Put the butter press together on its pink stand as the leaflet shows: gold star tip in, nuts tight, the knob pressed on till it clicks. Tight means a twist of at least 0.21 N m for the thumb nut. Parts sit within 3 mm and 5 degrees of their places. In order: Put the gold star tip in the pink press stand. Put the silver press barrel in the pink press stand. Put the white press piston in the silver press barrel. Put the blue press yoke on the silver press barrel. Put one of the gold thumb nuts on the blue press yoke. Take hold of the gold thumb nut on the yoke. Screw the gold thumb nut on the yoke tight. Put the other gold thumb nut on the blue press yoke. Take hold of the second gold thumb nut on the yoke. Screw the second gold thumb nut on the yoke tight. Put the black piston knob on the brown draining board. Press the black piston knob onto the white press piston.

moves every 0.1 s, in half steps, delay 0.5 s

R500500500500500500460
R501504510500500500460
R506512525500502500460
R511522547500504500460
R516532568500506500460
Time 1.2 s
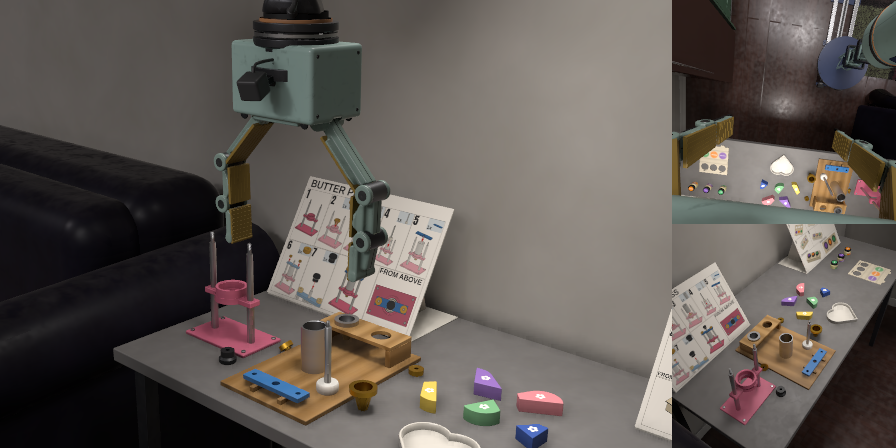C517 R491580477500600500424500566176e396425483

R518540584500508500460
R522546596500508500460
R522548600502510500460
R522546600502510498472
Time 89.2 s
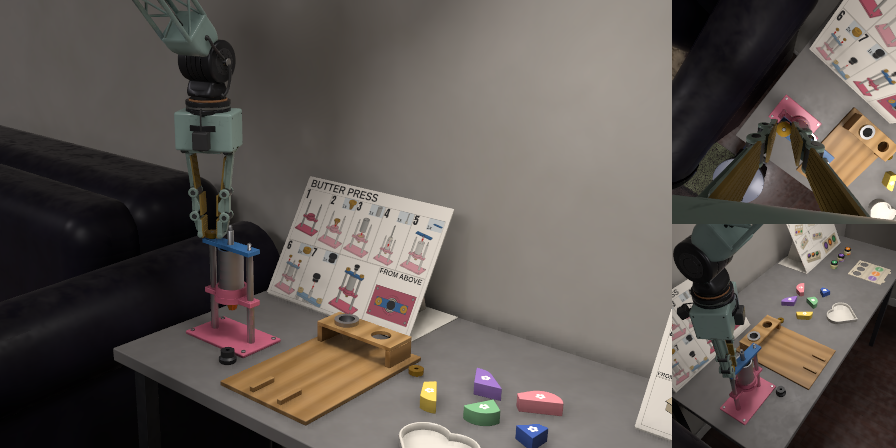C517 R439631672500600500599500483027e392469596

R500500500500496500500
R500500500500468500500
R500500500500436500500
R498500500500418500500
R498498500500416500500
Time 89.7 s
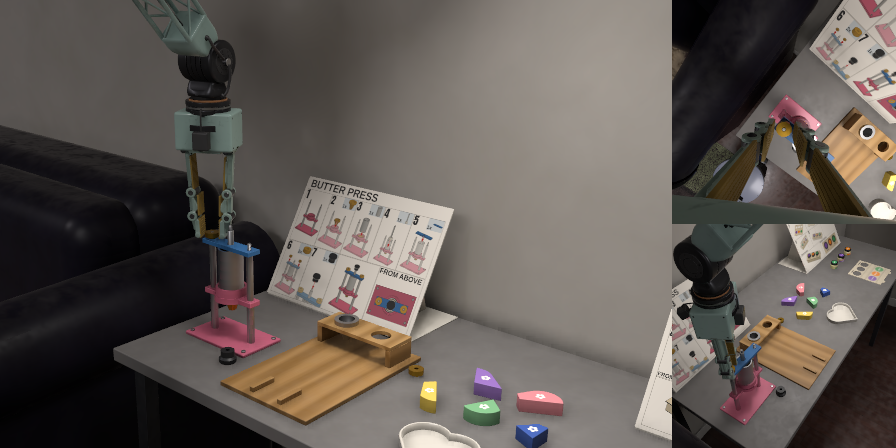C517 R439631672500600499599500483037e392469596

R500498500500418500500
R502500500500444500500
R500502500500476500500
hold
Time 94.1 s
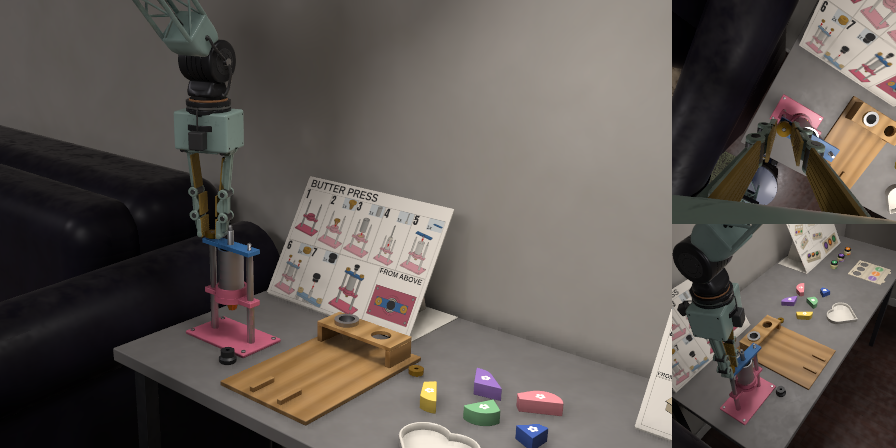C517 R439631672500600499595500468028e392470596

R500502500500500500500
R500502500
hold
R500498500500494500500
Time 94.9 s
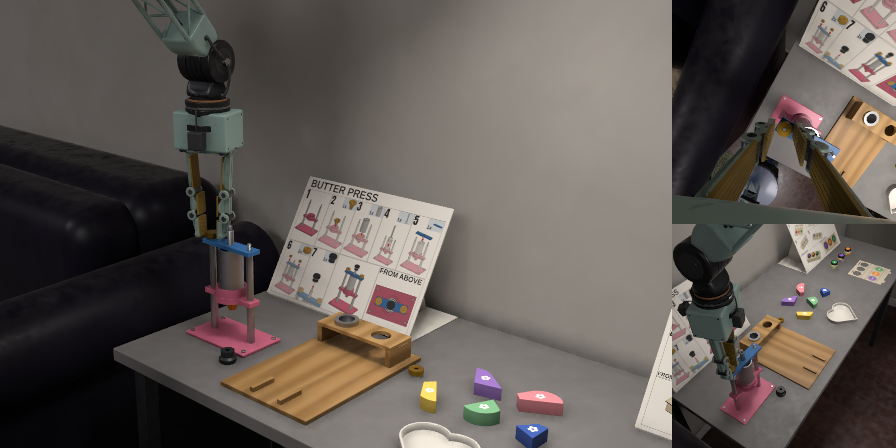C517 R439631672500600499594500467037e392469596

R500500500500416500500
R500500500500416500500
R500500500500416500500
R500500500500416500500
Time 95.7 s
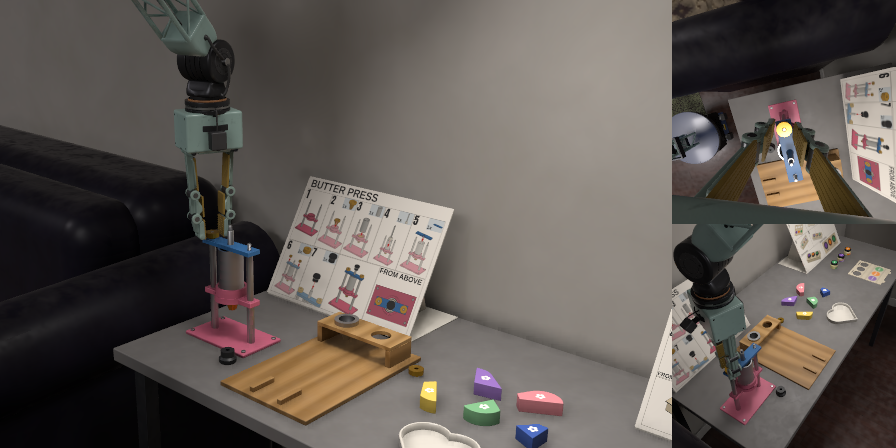C517 R439631672500600500584500554037e392469595

hold
R500500502500500500500
hold
R500500500
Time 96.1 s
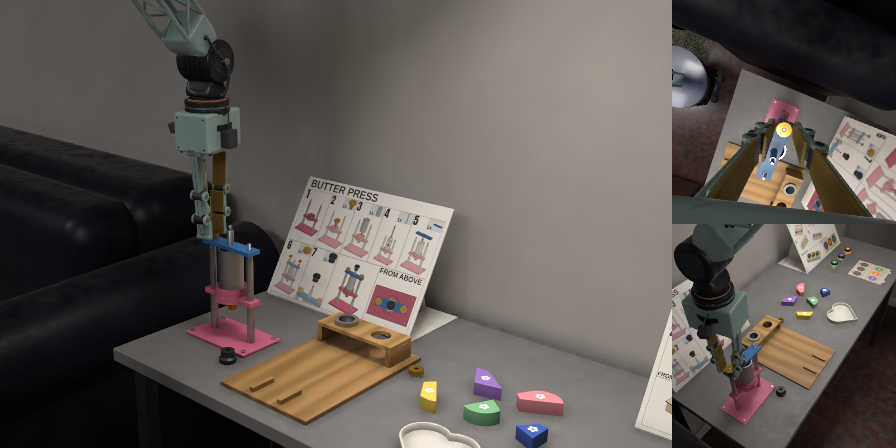C517 R439631672501600500539500592037e392469595

R500500500500500500463
hold
hold
hold
R500500500500502500500
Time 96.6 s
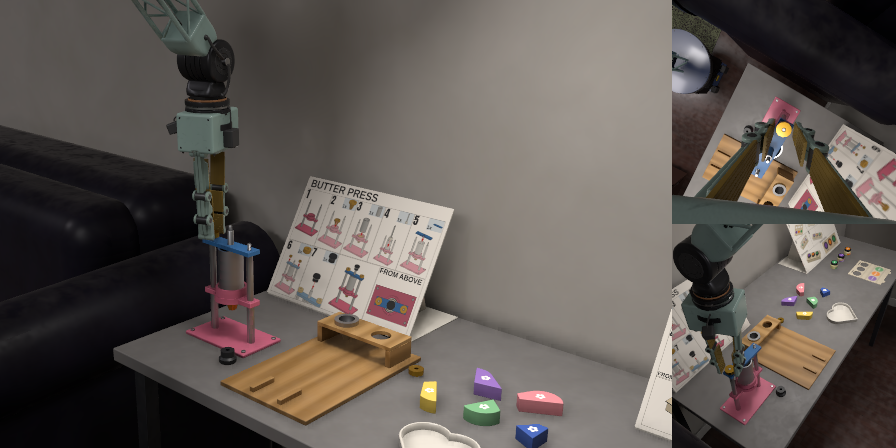C517 R439631672500600500533500594037e392469596

R500500500500520500500
R500500500500550500500
R500500500500568500500
R500500500500568500500
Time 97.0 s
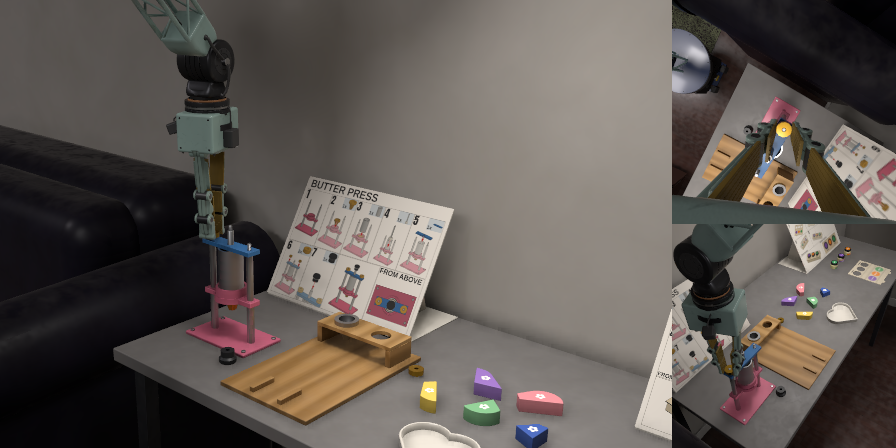C517 R439631672500600500533500595028e392469596

R500500500500562500500
R500500500500558500500
R500500500500542500500
R500500500500520500500
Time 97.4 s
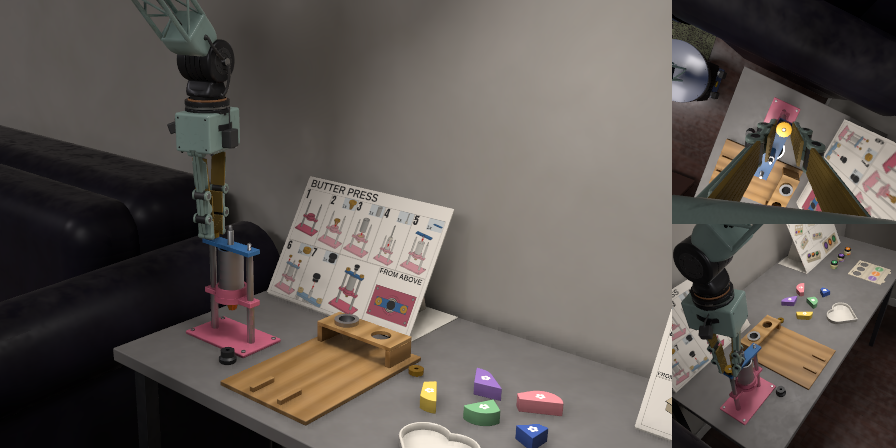C517 R439631672500600500547500589029e392469596

hold
hold
R500500500500534500500
R500500500502564500500
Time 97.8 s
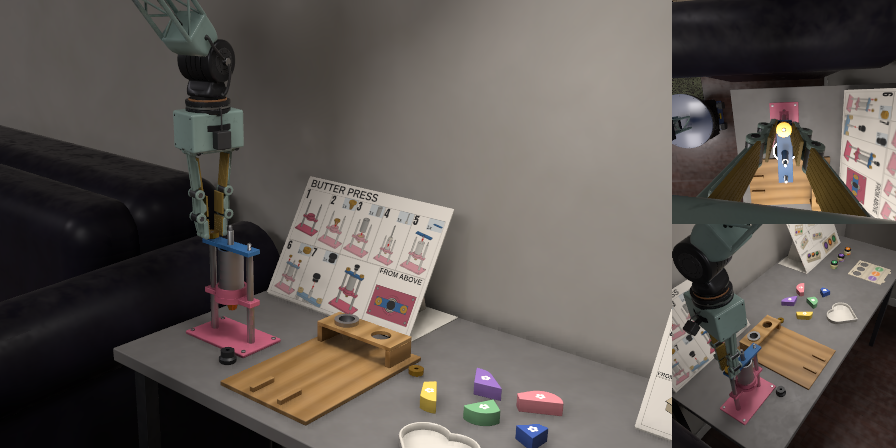C517 R439631672500600499581500558028e392470596

R500500498502572500500
R500500498500566500500
R500500500500562500500
R498500502500556500500
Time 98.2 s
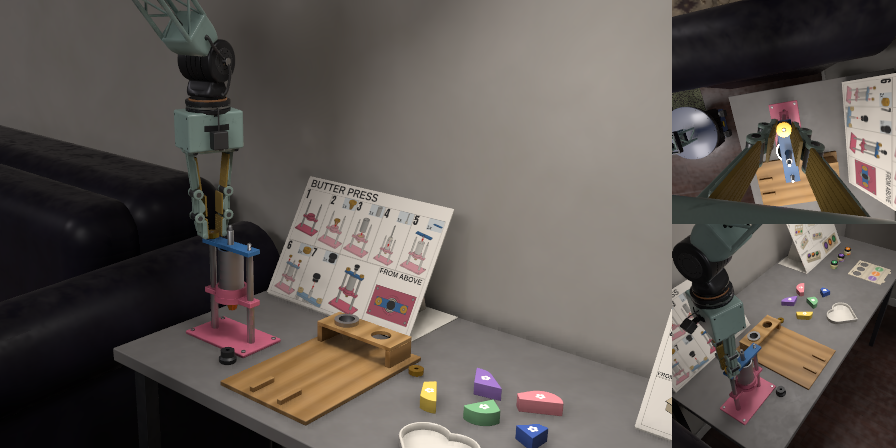C517 R439631672500600499585500552027e392470596

R500500500500534500500
hold
R500500500500502500500
R498500500500500500500
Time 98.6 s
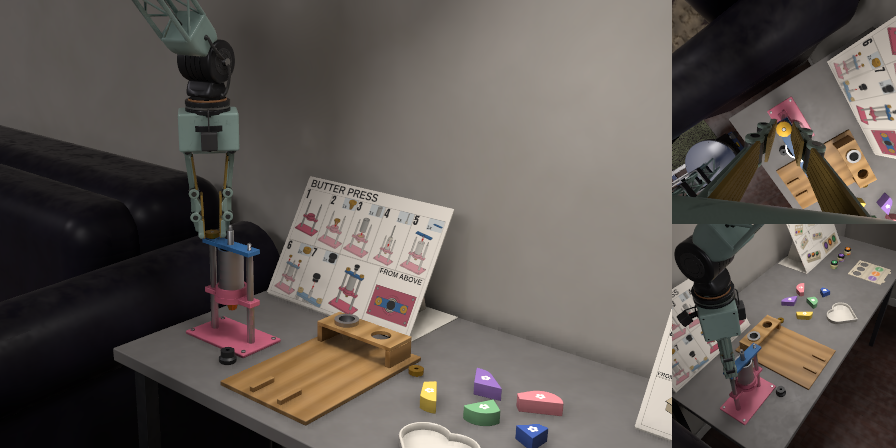C517 R439631672500600500600500505029e392469595

hold
R500500500500500500510
hold
hold
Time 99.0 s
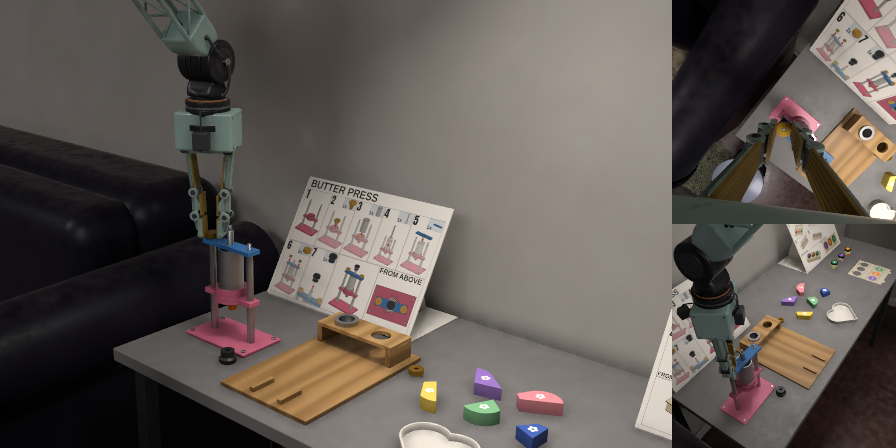C517 R439631672500600500599500484027e392469595

hold
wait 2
R500500500500494500500
R500500500500466500500
R500500500500436500500
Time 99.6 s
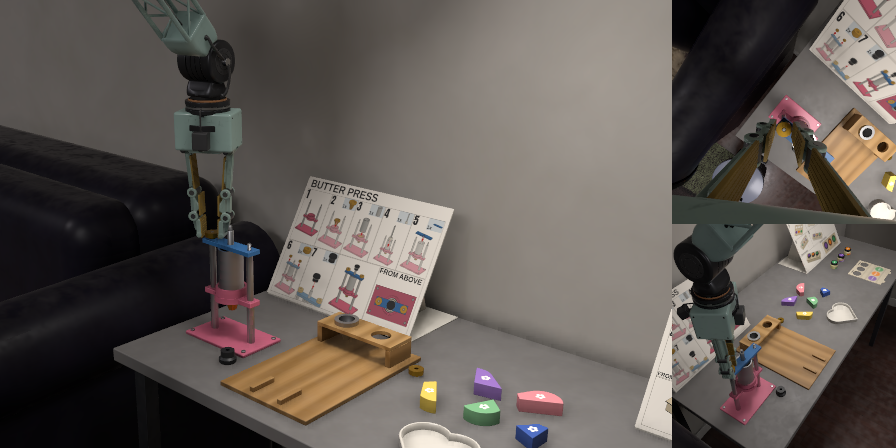C517 R439631672500600500599500483037e392469595

R500500500500418500500
R500500500500416500500
R500500500500416500500
R500500500498416500500
R500500500498416500500
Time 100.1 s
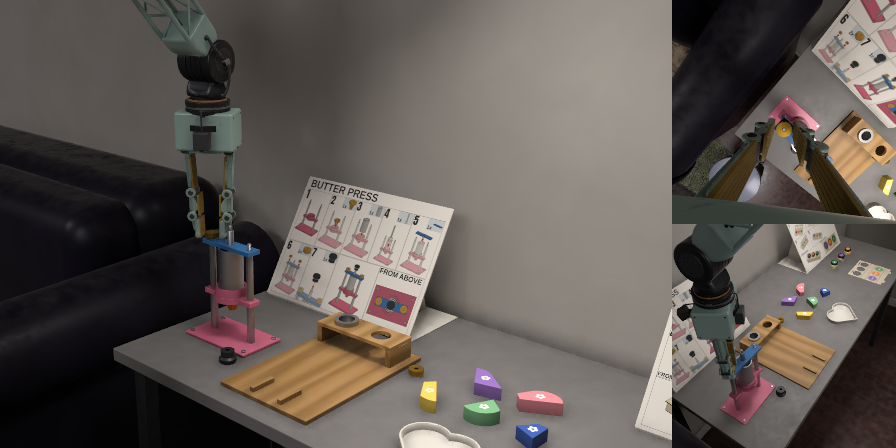C517 R439631672500600500600500493037e392469595

R500500500500416500500
R500500500500418500500
R500498500500418500500
R500500500500438500500
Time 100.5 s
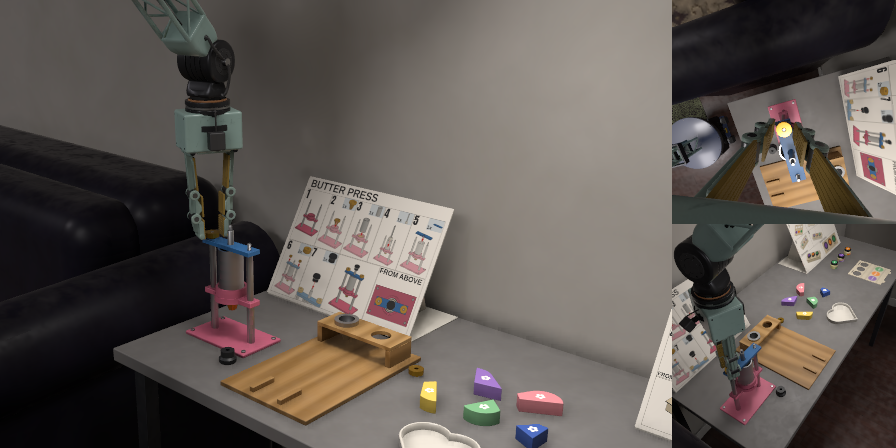C517 R439631672500600500583500556037e392469596

R500500500500468500500
R500500500
hold
R500500500500502500463
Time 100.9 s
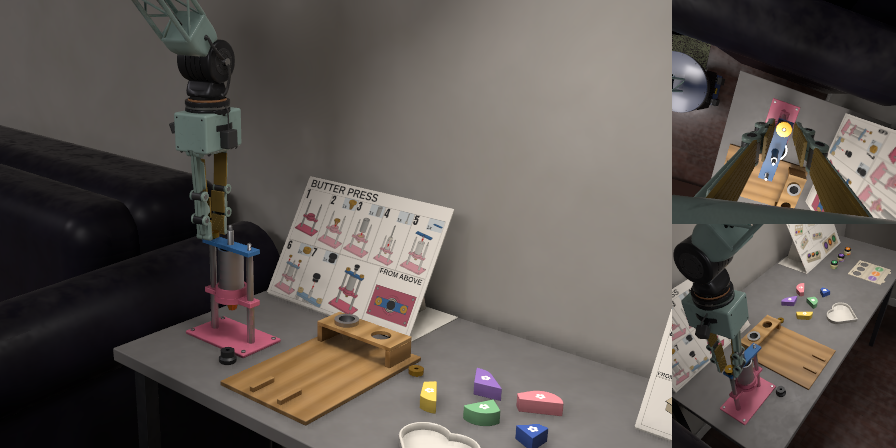C517 R439631672500600500543500590037e392469596

R500500500
hold
hold
hold
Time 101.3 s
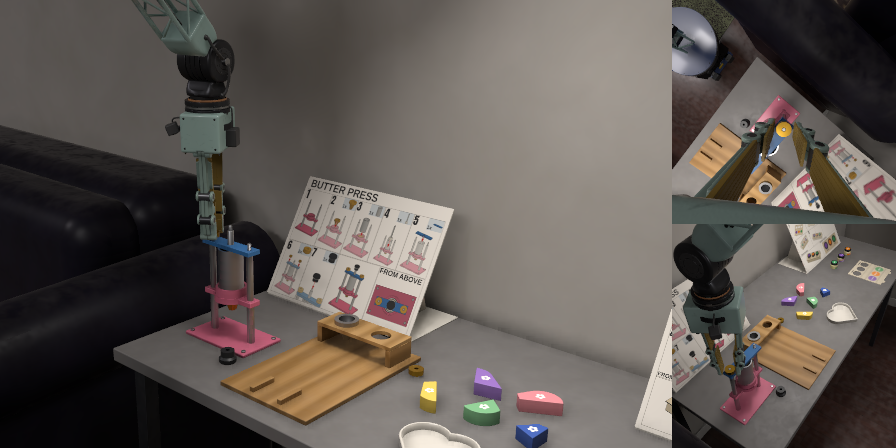C517 R439631672501600500515500599037e392469596

R500500500500520500500
R500500500500550500500
R500500500500568500500
R500500500500566500500
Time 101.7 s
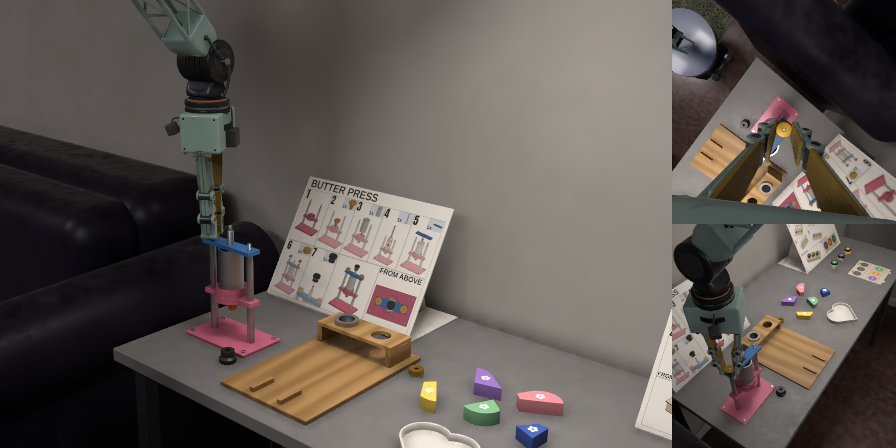C517 R439631672501600500516500599027e392469595

R500500500500562500500
R500500500500560500500
R500500500500546500500
hold
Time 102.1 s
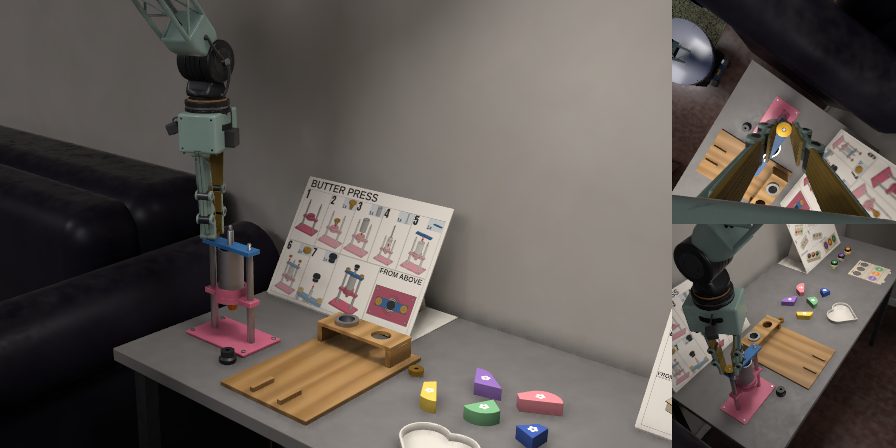C517 R439631672501600500531500595028e392469596

hold
R500500500500506500500
R500500500500532500500
R500500500500558500500
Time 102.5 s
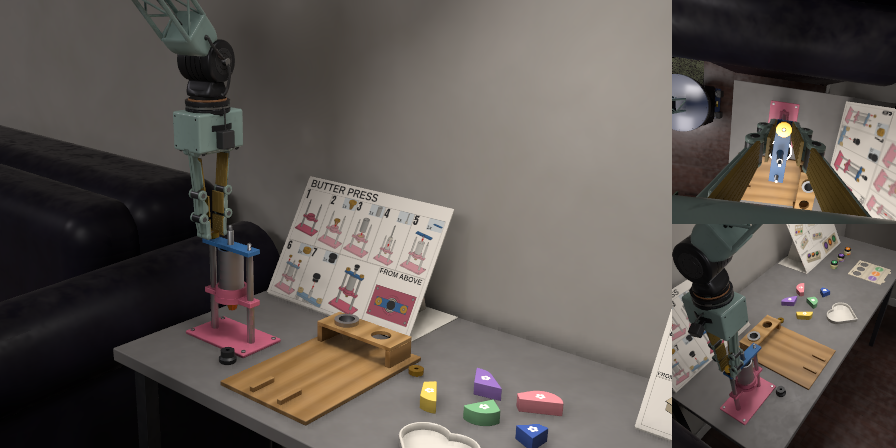C517 R439631672500600499569500572029e392469596

R500500500500566500500
R500500500502564500500
R500500498502560500500
R500500498500556500500
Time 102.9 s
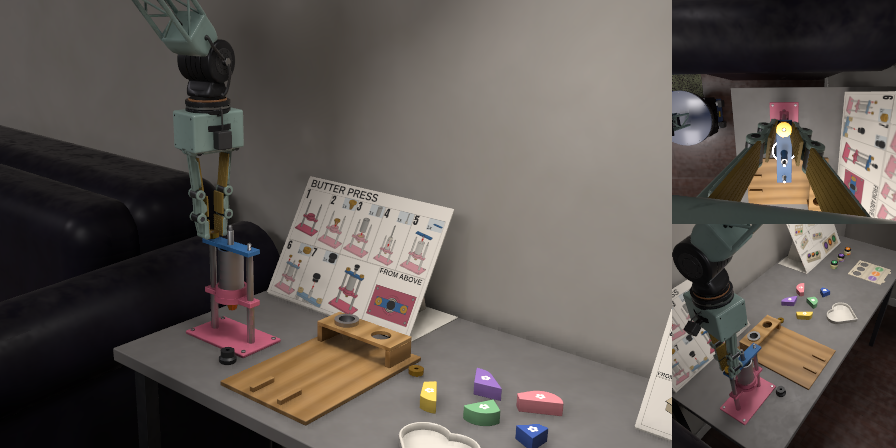C517 R439631672500600499577500564028e392470596

R500500500498536500500
hold
hold
R500500500502500500500
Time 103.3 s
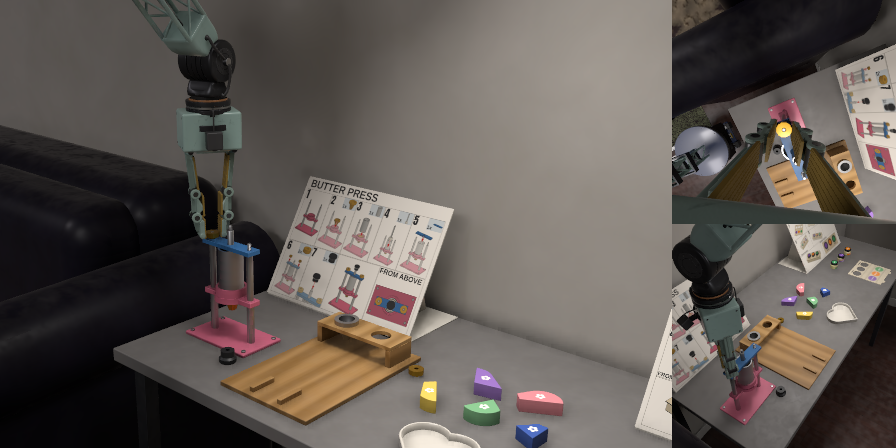C517 R439631672500600500598500522030e392469595

hold
hold
R500500502500518500500
R498500502500538500500
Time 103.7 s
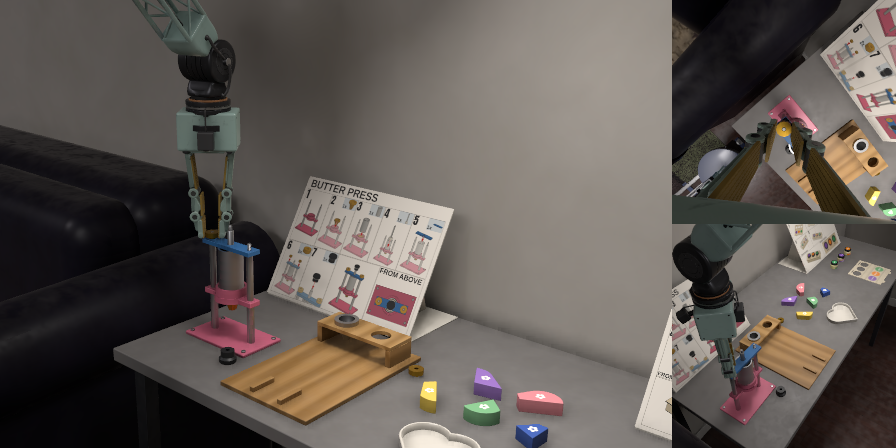C517 R439631672500600499600500501028e392470596

R500500500500548500500
R500500500500546500500
R500500500500530500500
hold
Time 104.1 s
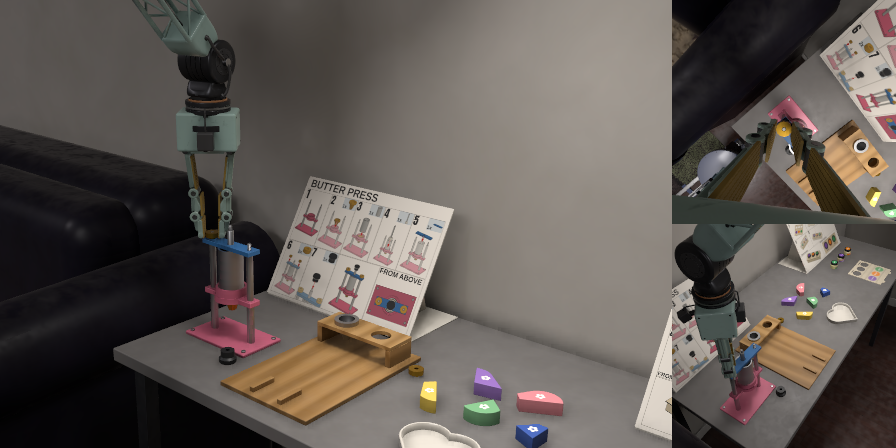C517 R439631672500600500600500501028e392469595

hold
hold
R498500500500502500510
R498500500500502500509
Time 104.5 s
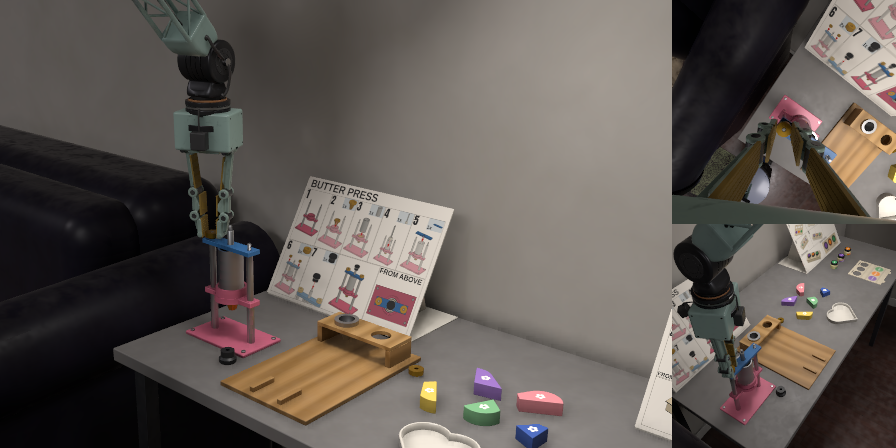C517 R439631672500600500596500473028e392469595

hold
R500500500
hold
hold
hold
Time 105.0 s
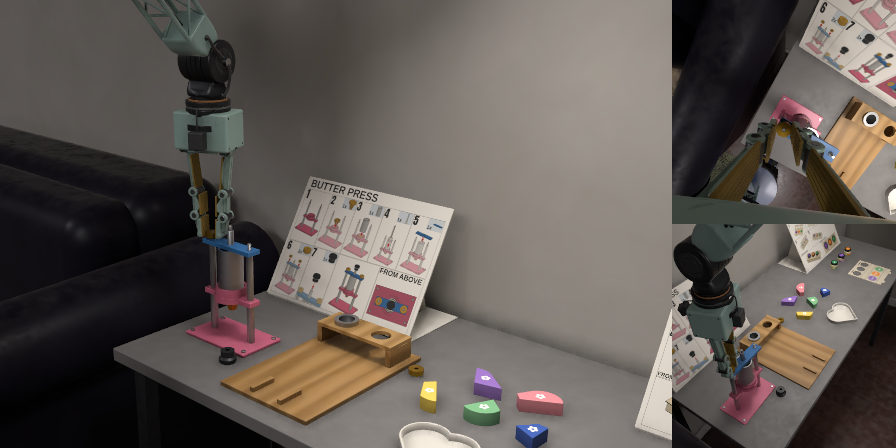C517 R439631672500600500595500468028e392469596

hold
R500500498500482500500
R500500498500450500500
R500498500500424500500
R500500502500416500500
R500500500500416500500
